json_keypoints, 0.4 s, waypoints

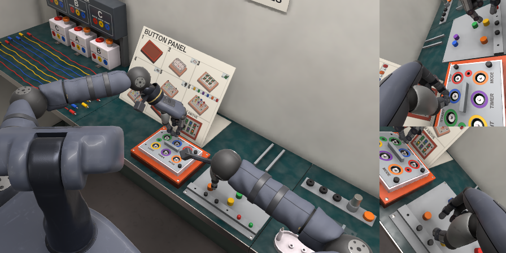R 499 -66 932, 0 7 -100, 97 25 1, 9, tips 15 30 124, 15 64 126, 6 44 74, -10 40 65, -21 39 59. L 597 140 940, 2 -6 -100, -44 89 -6, 0, tips 15 -42 124, 17 -54 126, 6 -43 69, -10 -41 61, -21 -40 55. Camera -136 -293 1724, 67 34 -66, 51 -86 6
{"right": {"points": [499.2, -73.7, 1051.8, 484.5, -69.4, 931.9, 512.9, -62.1, 932.2], "thumb": [14.8, 29.5, 124.3], "index": [15.3, 63.9, 126.0], "middle": [5.8, 43.8, 74.4], "ring": [-9.8, 39.8, 65.5], "little": [-21.4, 39.1, 59.2]}, "left": {"points": [595.1, 147.2, 1060.0, 592.7, 149.3, 939.6, 601.6, 131.4, 940.7], "thumb": [14.6, -42.2, 123.7], "index": [17.4, -53.7, 125.8], "middle": [5.9, -43.5, 68.5], "ring": [-9.6, -41.1, 61.0], "little": [-21.3, -40.3, 55.1]}}

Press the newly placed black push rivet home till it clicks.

{"right": {"points": [476.9, -90.1, 1023.0, 462.7, -90.0, 903.0, 491.8, -88.8, 903.1], "thumb": [14.9, 29.5, 124.3], "index": [15.2, 63.5, 125.9], "middle": [5.7, 43.9, 74.5], "ring": [-9.8, 39.9, 65.6], "little": [-21.2, 39.1, 58.5]}, "left": {"points": [596.8, 67.0, 1052.2, 592.4, 73.5, 932.0, 602.5, 56.3, 932.4], "thumb": [14.7, -45.4, 122.7], "index": [17.5, -50.2, 124.7], "middle": [5.9, -43.5, 69.0], "ring": [-9.8, -41.1, 61.3], "little": [-21.0, -40.2, 55.1]}}
